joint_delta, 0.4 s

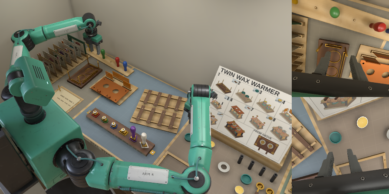R joints 92 57 -80 96 -88 102 -141, 603 -360 145, 0 0 -100, 0 -100 0, 32. L joints 99 60 -90 90 -86 97 -139, 619 421 142, 1 -1 -100, 20 -98 1, 44. Torso joints 549. Base. Camera -100 -763 1166, 47 49 -73, 71 -70 -1

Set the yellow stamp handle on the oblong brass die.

R501500500500501502500500 L510491480333487501407500 T499 B500500500
